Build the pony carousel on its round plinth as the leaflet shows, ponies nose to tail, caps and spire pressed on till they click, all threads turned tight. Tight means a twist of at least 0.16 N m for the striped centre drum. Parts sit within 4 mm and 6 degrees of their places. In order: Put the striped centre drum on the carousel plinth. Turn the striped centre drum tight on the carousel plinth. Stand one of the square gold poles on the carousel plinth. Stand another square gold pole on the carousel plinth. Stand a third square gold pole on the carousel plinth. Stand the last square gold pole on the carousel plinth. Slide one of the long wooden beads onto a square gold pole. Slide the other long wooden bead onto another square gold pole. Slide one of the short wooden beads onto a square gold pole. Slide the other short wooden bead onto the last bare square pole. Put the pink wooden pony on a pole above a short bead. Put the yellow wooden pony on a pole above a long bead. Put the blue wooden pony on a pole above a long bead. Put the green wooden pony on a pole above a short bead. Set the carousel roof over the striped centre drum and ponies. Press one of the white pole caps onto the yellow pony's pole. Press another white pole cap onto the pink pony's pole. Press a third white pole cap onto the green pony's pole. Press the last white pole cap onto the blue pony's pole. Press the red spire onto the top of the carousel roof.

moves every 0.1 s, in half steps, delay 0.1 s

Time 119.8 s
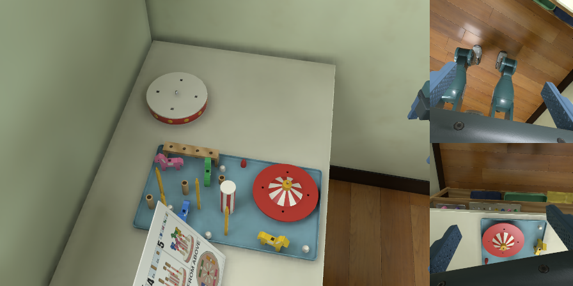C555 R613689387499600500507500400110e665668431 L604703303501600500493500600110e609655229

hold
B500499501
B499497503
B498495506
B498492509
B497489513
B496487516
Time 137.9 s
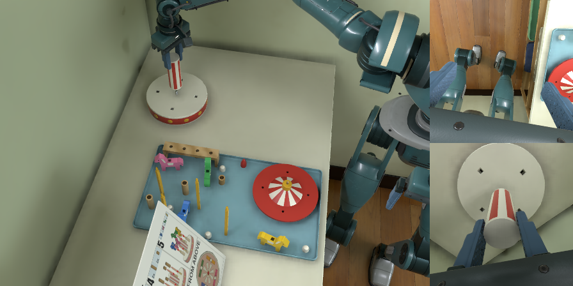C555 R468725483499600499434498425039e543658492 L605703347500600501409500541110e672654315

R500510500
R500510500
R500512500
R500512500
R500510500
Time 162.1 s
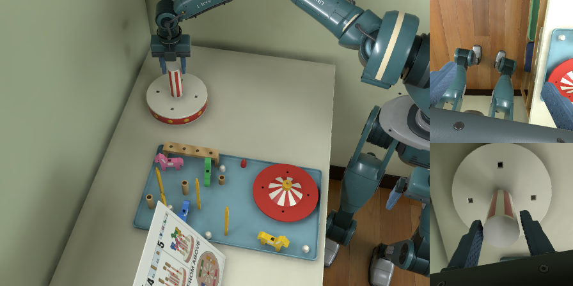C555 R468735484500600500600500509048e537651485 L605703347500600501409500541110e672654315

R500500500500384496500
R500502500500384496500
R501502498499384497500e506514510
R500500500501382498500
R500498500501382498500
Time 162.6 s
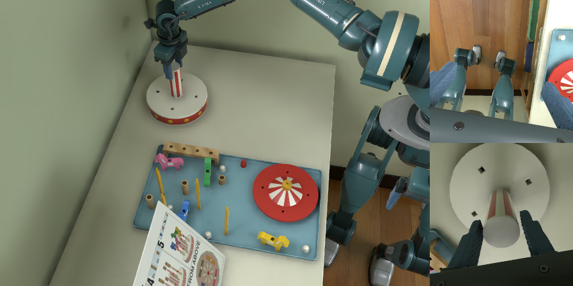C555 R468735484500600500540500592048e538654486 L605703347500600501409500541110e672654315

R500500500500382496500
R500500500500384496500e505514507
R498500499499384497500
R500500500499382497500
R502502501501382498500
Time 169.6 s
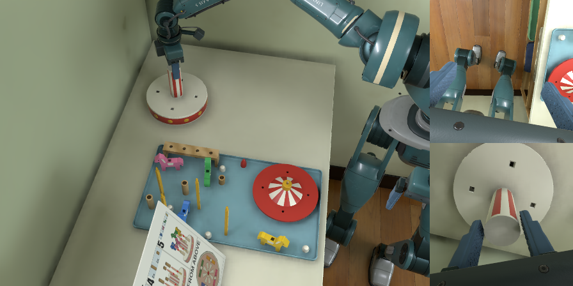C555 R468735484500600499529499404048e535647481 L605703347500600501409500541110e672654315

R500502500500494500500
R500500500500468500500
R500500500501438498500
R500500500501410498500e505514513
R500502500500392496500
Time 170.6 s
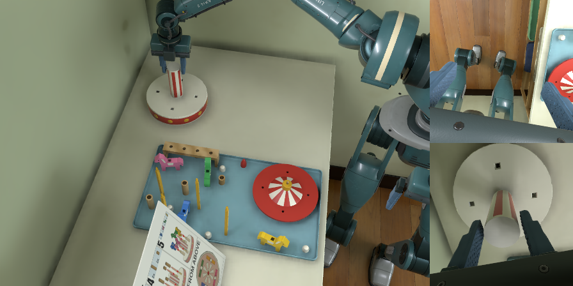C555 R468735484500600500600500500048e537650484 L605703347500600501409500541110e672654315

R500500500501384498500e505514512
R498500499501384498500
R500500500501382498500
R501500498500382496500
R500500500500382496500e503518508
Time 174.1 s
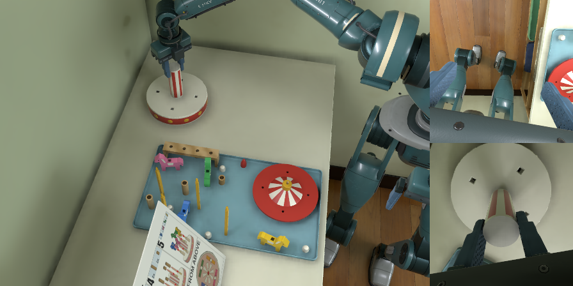C555 R468735484500600499583500556039e538652486 L605703347500600501409500541110e672654315

R499498502502528501500
R501498503502528501500
R501498503502526501500
R501498503502526501500
R499498502502528501500
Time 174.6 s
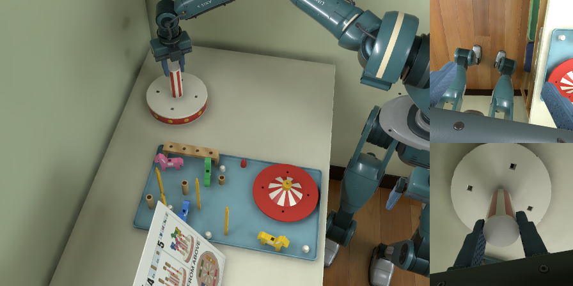C555 R468735484500600499594500534039e538652485 L605703347500600501409500541110e672654315

R499498502502528501500
R501498503502526501500
R501498503504526502500
R501498503504528502500
R500500500500500500500
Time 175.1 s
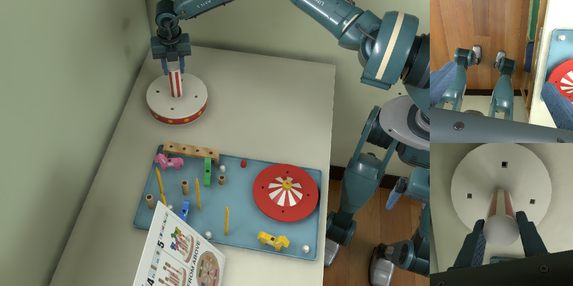C555 R468735484501600499600499510039e537651484 L605703347500600501409500541110e672654315

hold
hold
hold
hold
R500500500500500500500
R500500500500508500500
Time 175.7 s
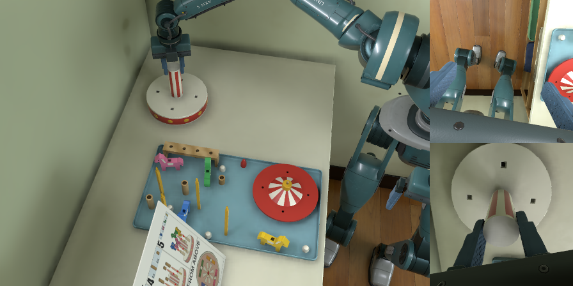C555 R468735484500600500600500509039e537651484 L605703347500600501409500541110e672654315

R500500500500516500500
R500500500500514500500
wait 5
R501502498
hold
hold
R501502498499510502500
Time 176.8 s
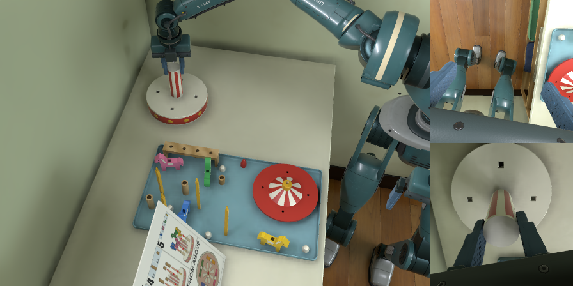C555 R468735484501600500600499502039e537651484 L605703347500600501409500541110e672654315

R501502498499516502500
R501502498500514500500
hold
hold
R501502498500502500517
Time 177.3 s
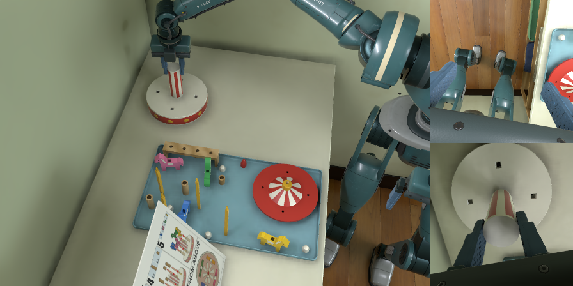C555 R468735484501600500600499494039e537650484 L605703347500600501409500541110e672654315

hold
R500500500
hold
R500496500
R500482500
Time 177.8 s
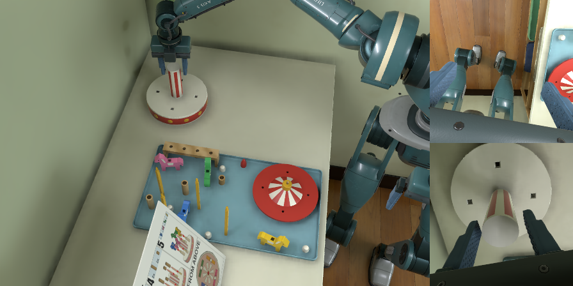C555 R468736483501600500600499493056e537650484 L605703347500600501409500541110e672654315

R500464500
R500448500
R498438499
R500446500
R500462500e511490505
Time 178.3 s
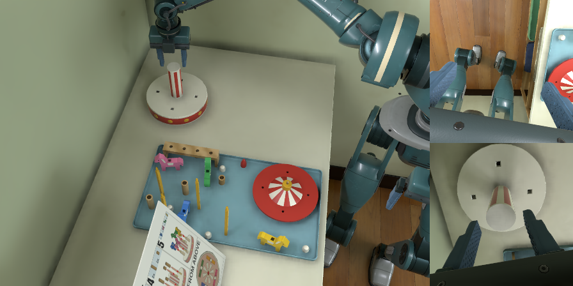C555 R468725483500600500600500493056e539646484 L605703347500600501409500541110e672654315

R500482500
hold
R500500500
R500500500
hold
Re504512509
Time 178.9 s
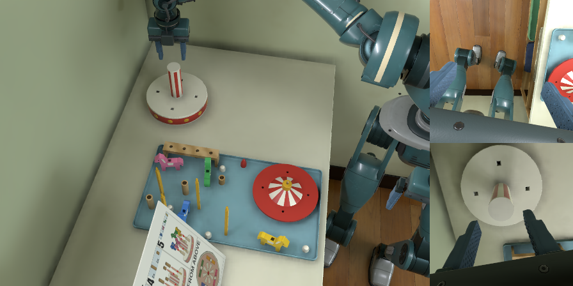C555 R468720484500600500600499493056e540644485 L605703347500600501409500541110e672654315

Re507524517
Re508532520
Re507532517
Re506530514
Re505528512
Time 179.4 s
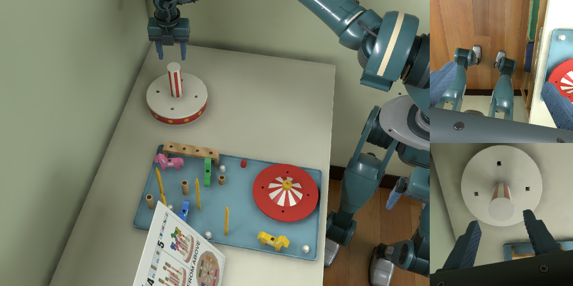C555 R468720484500600500600500493056e541650489 L605703347500600501409500541110e672654315

R500502500e502530510
hold
hold
R500500500
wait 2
R499482493500498500500
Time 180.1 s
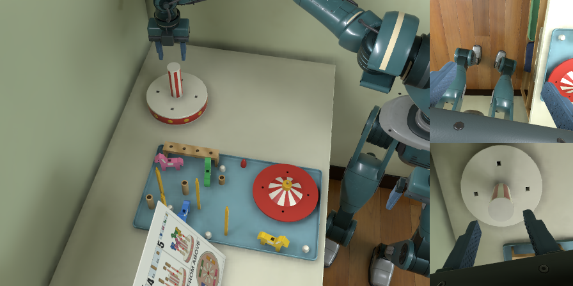C555 R468720484501600500600499493056e542656491 L605703347500600501409500541110e672654315

R498468481500494500497
R497474456500484500500
R494490430500474500496
R493500403500462500500
R491504384500456500495e470516474
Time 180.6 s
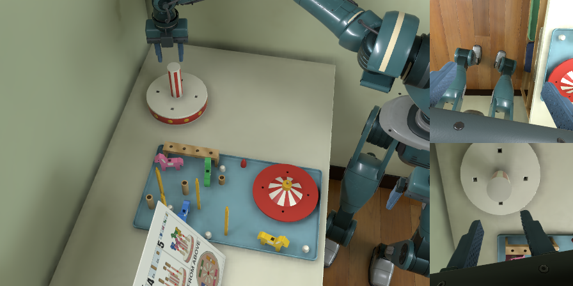C555 R467715475500600500600500505049e541654489 L605703347500600501409500541110e672654315

R491506375498452499500
R489504369498450499495
R492506373501452498500
R492506373500452500496
R491506370500450500500
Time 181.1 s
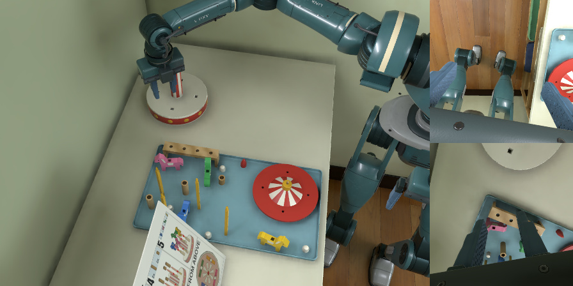C555 R465716442500600500588500547039e531659479 L605703347500600501409500541110e672654315

R491506370498450499495
R490506372498452499500
R491506375500454500497
R493504392500460500500
R494506408500466500500
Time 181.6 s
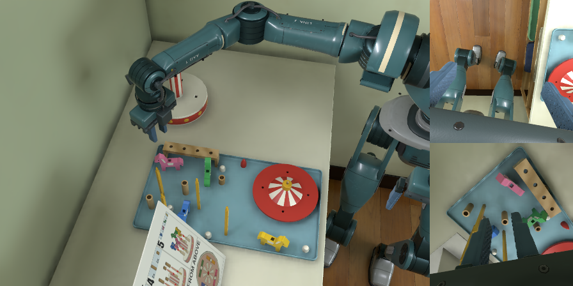C555 R463717408500600500559500581027e520669457 L605703347500600501409500541110e672654315

R494514444500478500500
R497522470500488500500
R499516488
R501506498499498502500
hold
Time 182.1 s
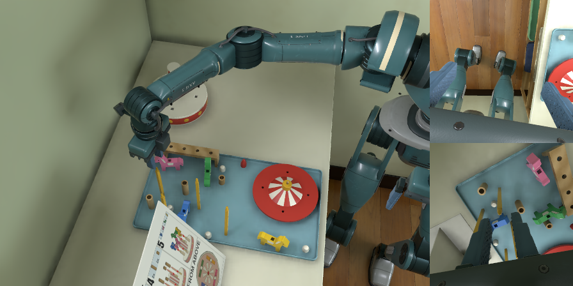C555 R462720394501600500543500590027e517674444 L605703347500600501409500541110e672654315

hold
R499514497500524500500
R501532494500542500500
R503552495500534500500
R503566499500516500500
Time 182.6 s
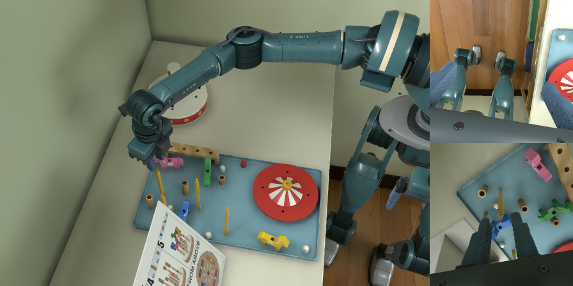C555 R462723393500600500556500583027e517674445 L605703347500600501409500541110e672654315

R502566501
R500560500
R500544500
R499530502
R499516502
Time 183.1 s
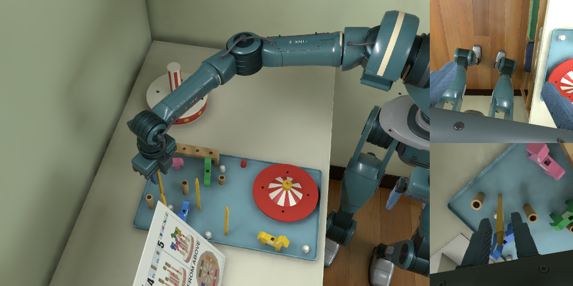C555 R463739393500600500561500579027e518679444 L605703347500600501409500541110e672654315

hold
hold
hold
R501498498500500500473
hold
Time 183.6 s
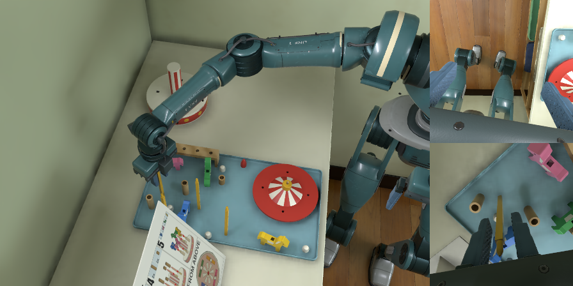C555 R462741393500600500561500579025e518679444 L605703347500600501409500541110e672654315

hold
hold
hold
hold
R500494500
R500482500
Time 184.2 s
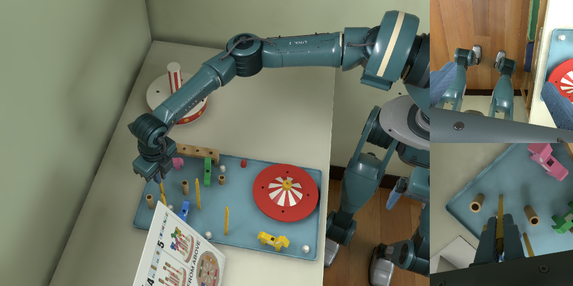C555 R463741393500600500561500579007e518679444 L605703347500600501409500541110e672654315

R500466500
R500454500
R499452502
R498460499
R498472499
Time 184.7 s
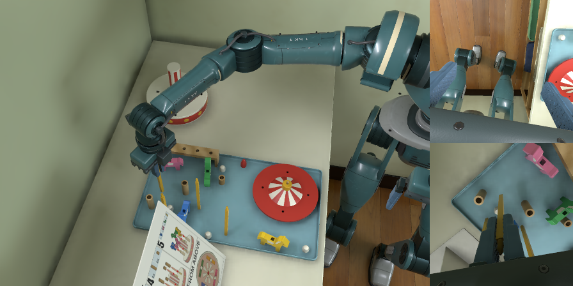C555 R462731393500600500561500579007e518677445 L605703347500600501409500541110e672654315

hold
R500498500
hold
hold
R503488513
R503476530500498500500
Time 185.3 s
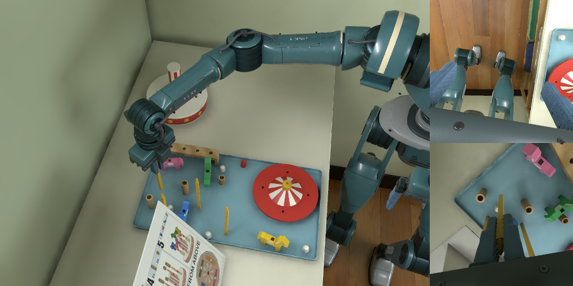C555 R462728393500600500561500579007e517676444 L605703347500600501409500541110e672654315

R504464560500494500500
R507458584500488500500
R510452606500486500500
R512452615498486499500
R511452622498486499500e538456586
